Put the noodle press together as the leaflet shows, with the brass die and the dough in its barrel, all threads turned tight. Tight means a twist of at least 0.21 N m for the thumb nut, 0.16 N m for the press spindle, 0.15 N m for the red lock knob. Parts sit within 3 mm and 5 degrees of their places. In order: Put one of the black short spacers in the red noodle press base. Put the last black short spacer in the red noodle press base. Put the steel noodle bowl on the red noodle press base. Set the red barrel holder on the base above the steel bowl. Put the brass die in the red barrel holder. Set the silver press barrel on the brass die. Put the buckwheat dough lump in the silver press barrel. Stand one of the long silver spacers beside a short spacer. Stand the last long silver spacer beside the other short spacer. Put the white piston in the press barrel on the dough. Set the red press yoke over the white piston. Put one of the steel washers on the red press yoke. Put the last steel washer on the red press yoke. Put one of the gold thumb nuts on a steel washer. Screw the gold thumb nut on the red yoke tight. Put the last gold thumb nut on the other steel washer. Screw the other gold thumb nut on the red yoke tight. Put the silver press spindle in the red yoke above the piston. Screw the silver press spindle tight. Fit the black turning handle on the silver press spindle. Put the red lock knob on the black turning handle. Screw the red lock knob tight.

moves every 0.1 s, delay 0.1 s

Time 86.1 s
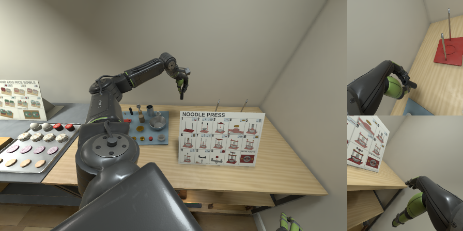C543 R588643253545582535564443551096t515488623i521606624m504606625r487607622l472604602e591605160 L518591405500600500434500425011t515465624i523440625m505440625r489457556l478459551e440559347 E551543

L548488486501504500500
L548487486500504500500
L548488486500504500500
L548487486500504499500
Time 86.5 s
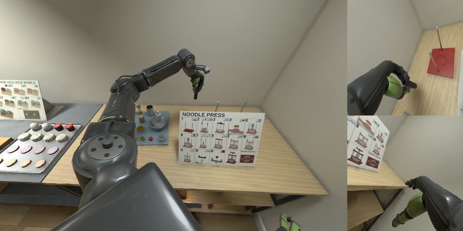C543 R588643253545582535564443551096t515488623i521606624m504606625r487607622l472604602e591605160 L539586400500600500429500429011t515465624i523440625m505440625r489457556l478459551e457561352 E551543

L548488486500504500500
L548488486501504500500
L546488487501504500500
L540490488500504500500
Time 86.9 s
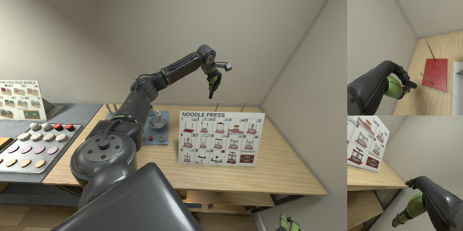C543 R588643253545582535564443551096t515488623i521606624m504606625r487607622l472604602e590605160 L560582394500600500425500434011t515465624i523440625m505440625r489457556l478459551e475560352 E551543

L528498491e525494498
L515505494501501499500e511499499
L505504497
hold
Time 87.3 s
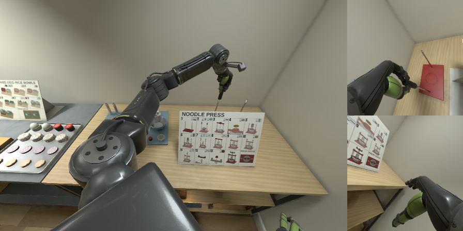C543 R588643253545582535564443551096t515488623i521606624m504606625r487607622l472604602e590605160 L568583392500600500424500435011t515465624i523440625m505440625r489457556l478459551e482559352 E551543

hold
L500499499500500500500
hold
hold
